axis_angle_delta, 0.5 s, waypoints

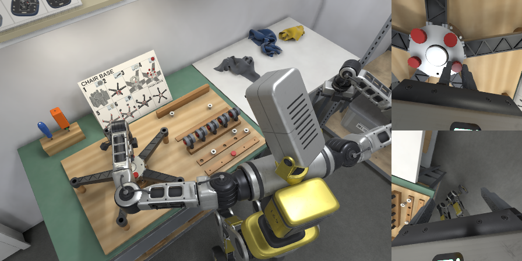R 300 -380 257, 0 0 -100, -57 -82 0, 110. L 414 502 117, 0 0 -100, 99 -11 0, 24. Base. Camera -231 401 1124, 55 -18 -81, -31 -95 -1

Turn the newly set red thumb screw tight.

right position: 0.0 0.0 0.0
left position: 0.0 0.1 0.0; rotation: 0.00 0.00 -1.00 60.6; gripper: 0.0
base: 0.0 0.0 0.0
